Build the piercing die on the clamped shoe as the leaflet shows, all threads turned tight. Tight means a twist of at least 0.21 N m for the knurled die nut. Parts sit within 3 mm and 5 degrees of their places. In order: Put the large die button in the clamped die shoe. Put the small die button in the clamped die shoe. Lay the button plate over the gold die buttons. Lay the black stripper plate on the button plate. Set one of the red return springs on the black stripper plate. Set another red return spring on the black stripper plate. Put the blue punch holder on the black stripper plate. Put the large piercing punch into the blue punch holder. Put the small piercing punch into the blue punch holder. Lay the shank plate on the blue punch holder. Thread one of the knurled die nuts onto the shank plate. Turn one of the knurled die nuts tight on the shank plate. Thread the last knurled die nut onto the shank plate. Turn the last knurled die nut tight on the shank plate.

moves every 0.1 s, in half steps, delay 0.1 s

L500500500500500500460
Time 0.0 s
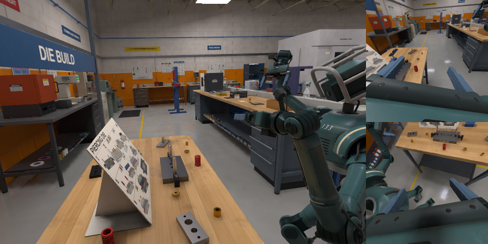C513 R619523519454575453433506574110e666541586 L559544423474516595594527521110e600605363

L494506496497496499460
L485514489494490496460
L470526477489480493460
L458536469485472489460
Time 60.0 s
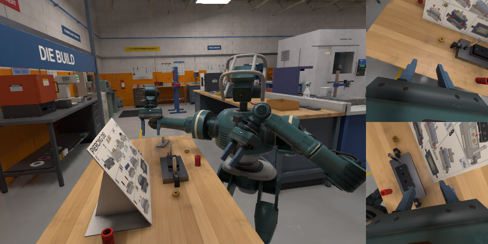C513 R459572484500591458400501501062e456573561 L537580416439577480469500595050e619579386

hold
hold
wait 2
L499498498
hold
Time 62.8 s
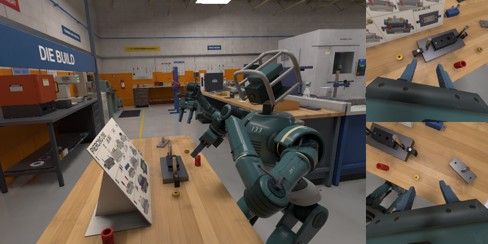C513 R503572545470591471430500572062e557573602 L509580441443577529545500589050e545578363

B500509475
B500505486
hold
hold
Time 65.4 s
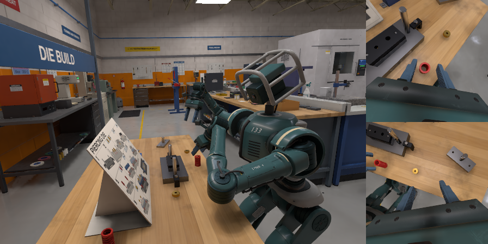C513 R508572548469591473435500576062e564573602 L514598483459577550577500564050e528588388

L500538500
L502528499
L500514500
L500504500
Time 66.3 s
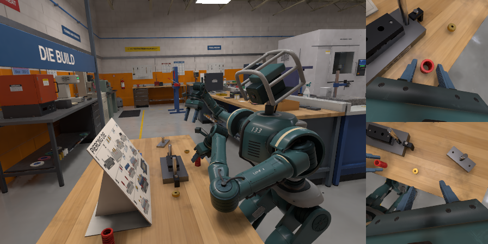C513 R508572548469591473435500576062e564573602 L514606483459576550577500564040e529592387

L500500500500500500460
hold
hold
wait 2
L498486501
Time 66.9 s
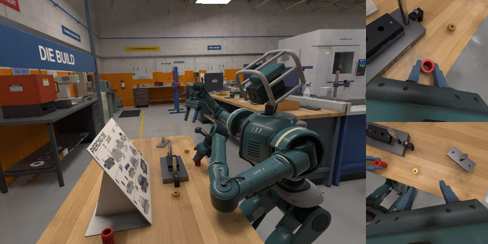C513 R508572548469591473435500576062e564573602 L514606483459576550577500564029e529592387

L494468502500498500500
L475446507500492500500
L454430513500488500500
L434424518498484501500
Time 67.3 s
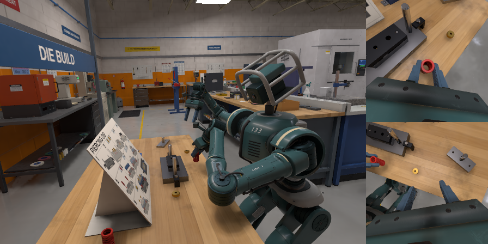C513 R508572548469591473435500576062e564573602 L509596485457577547574500568029e527585391

L425428522501482502500
L419432522501482502500
L417436523501484502500
L415442524501484502500
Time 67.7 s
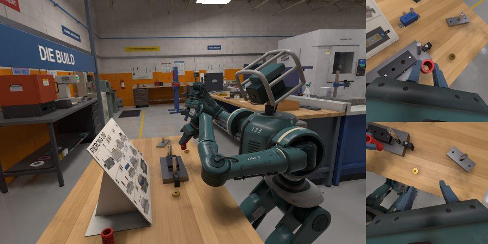C513 R508572548469591473435500576062e564573602 L493581489452577542565500576029e523574400

L419454524501484502500
L440478516501488502500
L465500509501492502500
L484508502
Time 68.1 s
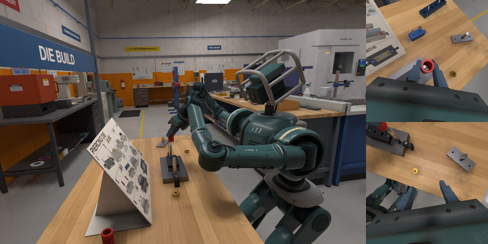C513 R508572548469591473435500576062e564573602 L480576493448577537558500581029e523569407

hold
hold
hold
L503506501
L504512500
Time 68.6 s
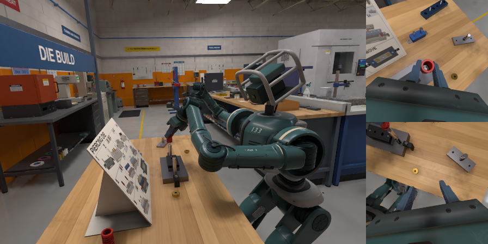C513 R508572548469591473435500576062e564573602 L480577493448577537558500581029e523569407

L504518500
L502524499
L500538500
L500548500502500499500
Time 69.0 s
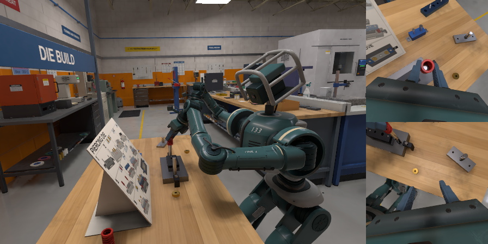C513 R508572548469591473435500576062e564573602 L480582493447577537558500582029e523573406

L502556499
L502556499
L503556501
L503552501
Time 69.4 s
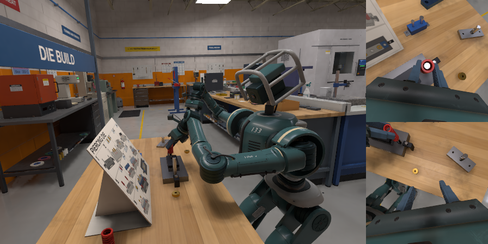C513 R508572548469591473435500576062e564573602 L480594493447576538558499582029e523580404

L502540499
L502524499
L502510499
hold
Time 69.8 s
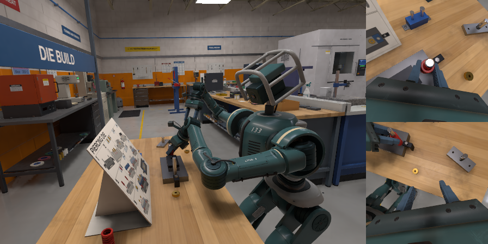C513 R508572548469591473435500576062e564573602 L480599493447576538558499582029e524583403

hold
L503506501500500500515
hold
hold
hold
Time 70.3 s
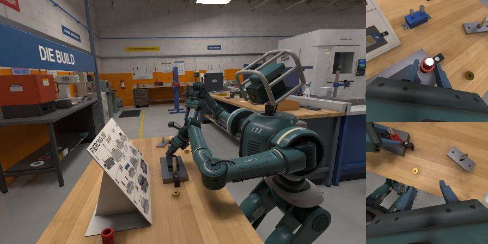C513 R508572548469591473435500576062e564573602 L480600493447576538558500582044e524583403

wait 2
L500484500
L499464498
L499434496
L498412488501496502500
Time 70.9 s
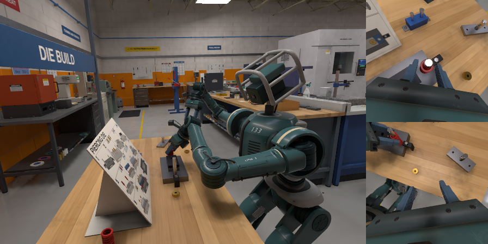C513 R508572548469591473435500576062e564573602 L480595493447576538558499582044e523579403

L497402469501494502500
L497410448501494502500
L496432422501494502500
L496454405501494504500
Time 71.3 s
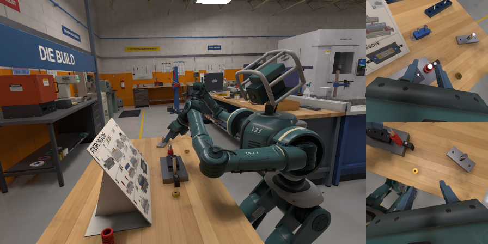C513 R508572548469591473435500576062e564573602 L480576485445575536555499584044e524570398

L494476393501494504500e520512422
L495492391501494502500
L494502389501494502500
L494504389501494502500
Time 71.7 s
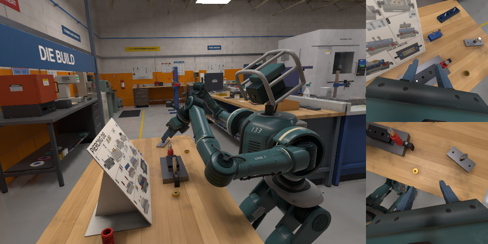C513 R508572548469591473435500576062e564573602 L479572463442574535551500586044e529573381

L495504391501494502500
L497504390501494502500
L495504391501494502500
L495504391501494502500
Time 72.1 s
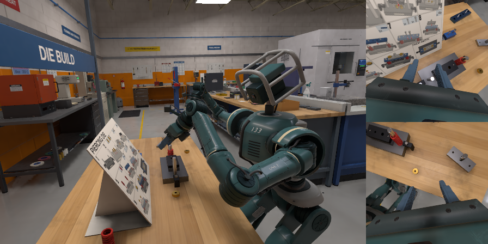C513 R508572548469591473435500576062e564573602 L478573439439572533548500588044e540577365

L494504389501494504500
L494504389501494504500
L494504389501494502500
L495504391501492502500
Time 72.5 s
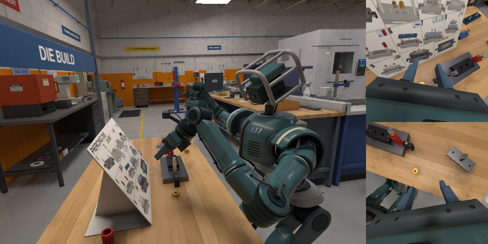C513 R508572548469591473435500576062e564573602 L477573416436570531544500590044e552581352

L494504389501492502500
L494504389501494502500
L490504388501494502500
L486506390501494504500
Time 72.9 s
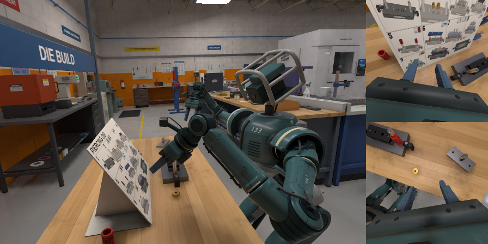C513 R508572548469591473435500576062e564573602 L476574393433569529540500592044e564582345

L474506392501494504500
L459506398501494502500
L438508414501494502500
L420512436
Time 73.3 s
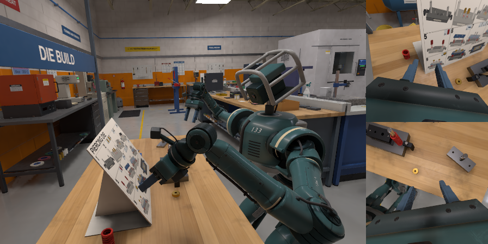C513 R508572548469591473435500576062e564573602 L470575371431567527536499593044e566583344

L405522457
L403534475498498501500
R500500500 L422556487
L445572491
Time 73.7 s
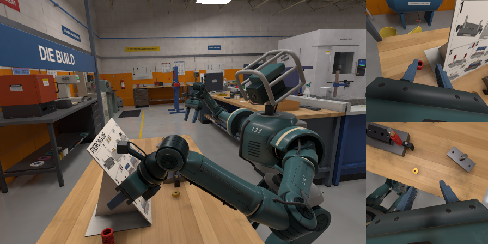C513 R508572548469591473435500576062e564573602 L452581363431567527535499594044e554582351

L471566496
L487546500
L497522503
hold
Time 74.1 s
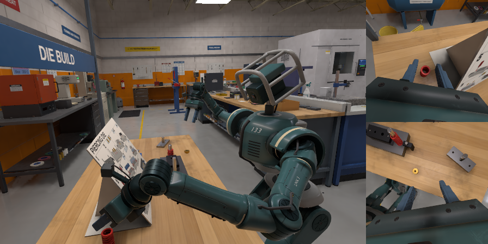C513 R508572548469591473435500576062e564573602 L446593362430567526535500594044e553586352

hold
hold
L501516502500500500506
L500532504
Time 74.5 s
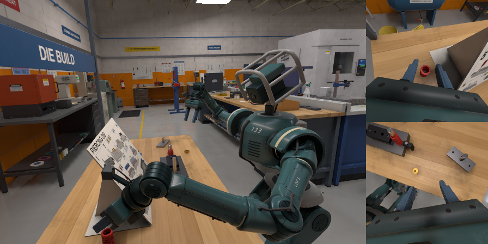C513 R508572548469591473435500576062e564573602 L446595362430567526535500594048e554587352

L500546504
L501548504
L501542502
L500530500
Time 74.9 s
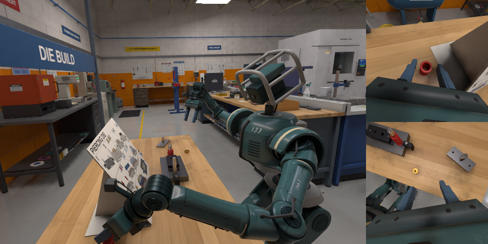C513 R508572548469591473435500576062e564573602 L446604363430567526535500594050e556591352

L500516500
hold
hold
hold
L500500500500500500460
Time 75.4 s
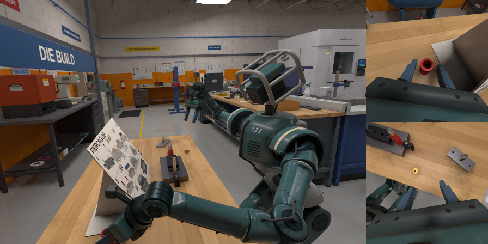C513 R508572548469591473435500576062e564573602 L446606363430567526535500594050e556592352

L500500500500500500460
L500500500500500500460
L500500500500500500463
hold
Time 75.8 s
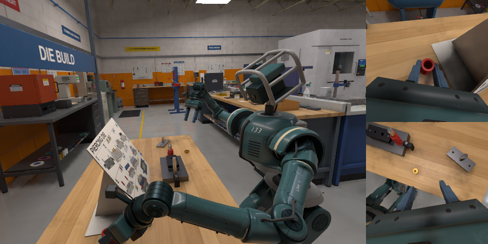C513 R508572548469591473435500576062e564573602 L446606363430567526535500594029e556592352

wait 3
L500484500
L500464500
L507430502
L519408504
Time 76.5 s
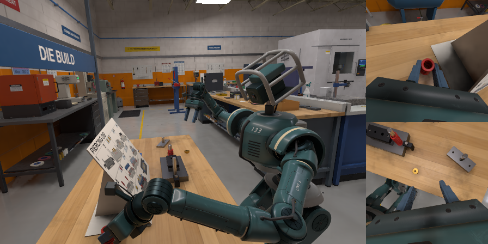C513 R508572548469591473435500576062e564573602 L446601363430567526535500594029e555589352

L543406507
L570418514
L590446524
L599468535
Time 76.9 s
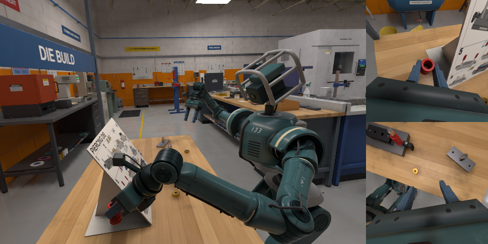C513 R508572548469591473435500576062e564573602 L457583365430567525534500594029e562584346

L592486557
L577488580
L556490598
L543488608
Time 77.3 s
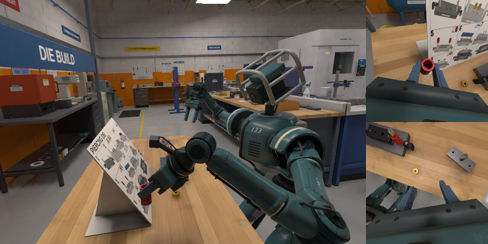C513 R508572548469591473435500576062e564573602 L475579378430567525534501594029e571584342

L530488615
L524488615
L520488614
L517490613
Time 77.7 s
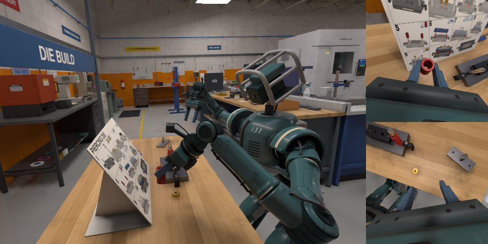C513 R508572548469591473435500576062e564573602 L480577401430567525534501594029e562583346

L517488613
L516488611503502501500
L517490613
L517494613
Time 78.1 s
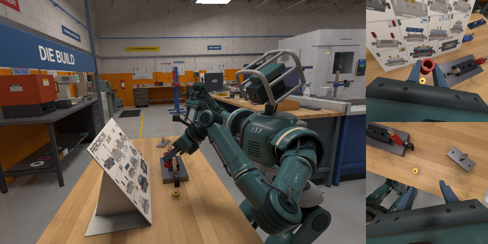C513 R508572548469591473435500576062e564573602 L484574425430567526535500594029e547581357

L516500610
L517506601
L512514570
L506520538
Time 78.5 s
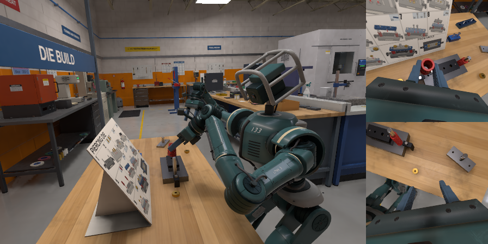C513 R508572548469591473435500576062e564573602 L487575447430567526535500594029e535578370

L503516514
hold
hold
hold
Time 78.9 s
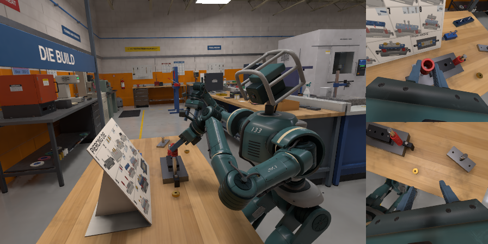C513 R508572548469591473435500576062e564573602 L488577450430567526535500594029e535579371

L497506499499500498500
L497512499
L497518499
L499524498
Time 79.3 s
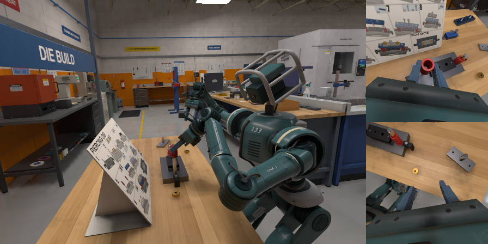C513 R508572548469591473435500576062e564573602 L487580450431567526535500594029e535580371

L500536500
L500548500
L500552500
L502552499
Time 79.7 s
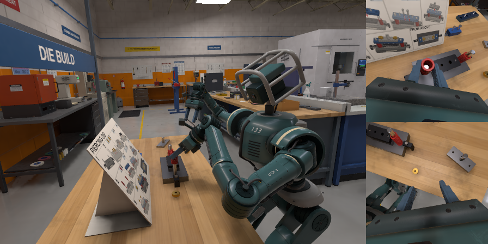C513 R508572548469591473435500576062e564573602 L487589449431567525534500594029e537586369

L503552501499500498500
L500548500
L500536500
L500522500
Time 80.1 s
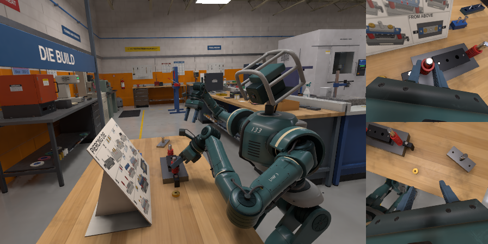C513 R508572548469591473435500576062e564573602 L487599449431568525534500594029e539591368

L500510500
hold
hold
L500504500500500500510
L500504500500500500509
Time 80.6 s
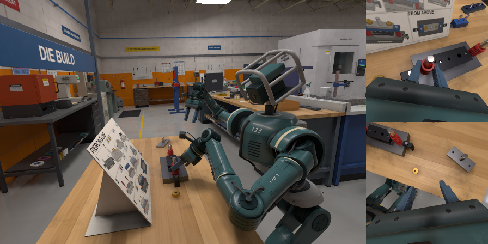C513 R508572548469591473435500576062e564573602 L487599449431567525534500594029e540592368

hold
hold
L500500500
hold
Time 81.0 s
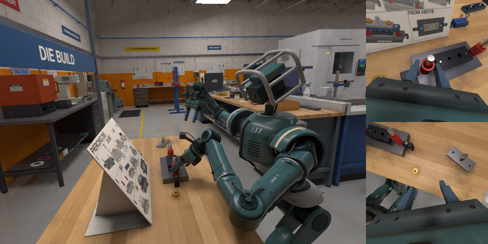C513 R508572548469591473435500576062e564573602 L487600449431567525534500594038e540592368

hold
L500500500
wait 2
L500488500
L500470500
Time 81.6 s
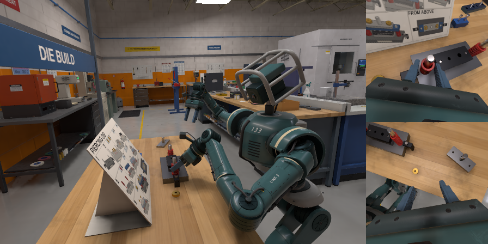C513 R508572548469591473435500576062e564573602 L487599449431567525534500594038e540592368

L500444500499498498500
L500426494499498496500
L502426476497496493500
L503438452496492491500
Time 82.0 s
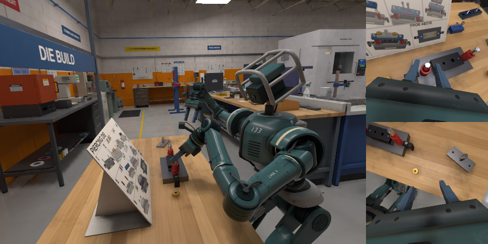C513 R508572548469591473435500576062e564573602 L487586447432570524533500594038e537584370

L505476430496492489500
L506510419496492489500
L505528428496494489500
L504522447497494493500
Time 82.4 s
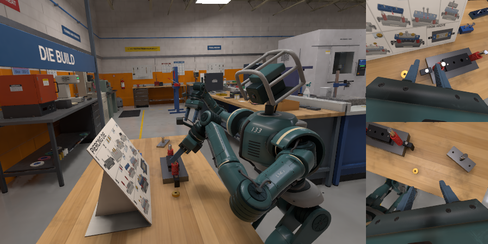C513 R508572548469591473435500576062e564573602 L489585432437575518528500596038e543582361

L503512473
L501504491
hold
hold
B501498504
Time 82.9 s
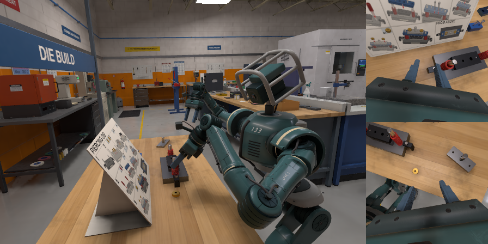C513 R508572548469591473435500576062e564573602 L489586429438576517527500596038e545583359

B503494515
B507489531
B511483546
B514479559
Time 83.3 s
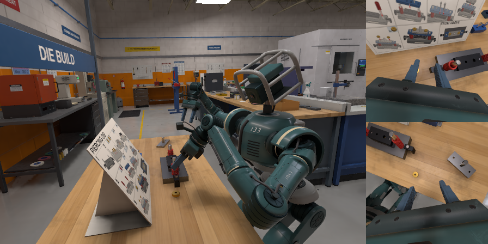C513 R499572544471591471429500570062e550573602 L490586424436576512519500598038e551583359

B516476568
B517475571
B518474571
B517475568
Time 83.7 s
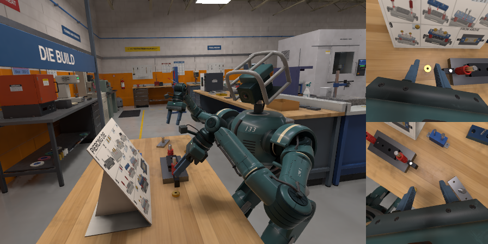C513 R478572530477591466416500555062e516573597 L492586411435576499499500600038e566583359

B514478561
B511483549
B508488535
B504494519
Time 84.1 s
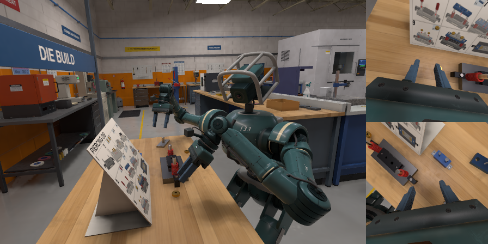C513 R464572517483591463409500542062e492573590 L496586402436576489484500599038e576583361

hold
hold
hold
hold
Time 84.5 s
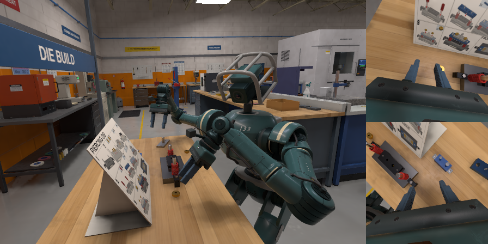C513 R463572516483591462409500541062e491573589 L497586401436576489483500599038e577583361

hold
R498500501500502500506
R491504504500508500500
R482506509500516500500
R471510515498526501500
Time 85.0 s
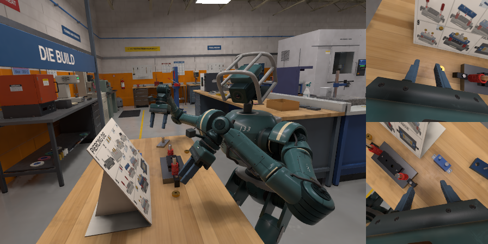C513 R462572517482591463410500544068e491574589 L497586401436576489483500599038e577583362

R462512519498534501500
R458514518498538501500
R458514520501540502500
R459516522499540503500
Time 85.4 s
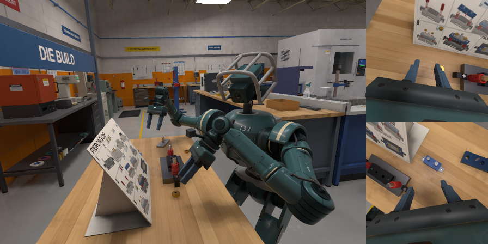C513 R454575520473591467424501565068e490578588 L497586401436576489483500599038e577583362

R459514522499538503500
R458514520499538503500
R458514520501538502500
R460514519501538502500
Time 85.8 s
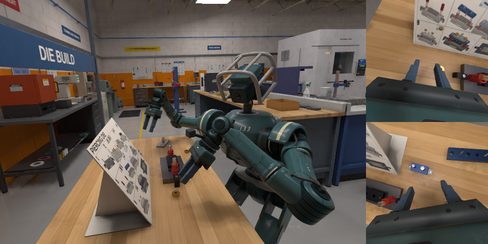C513 R445578525464590476445500583068e490579588 L497586401436576489483500599038e577583362

R459514522499538503500
R459514522499538503500
R461514521499538503500
R461514521501538502500
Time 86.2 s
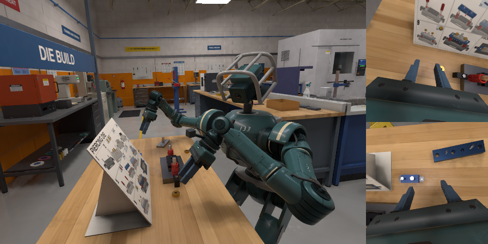C513 R437581529458590486470500595068e490577588 L497586401436576489483500599038e577583362

R461514521501538502500
R462514523501538504500
R461514521500538504500
R461514521499538503500
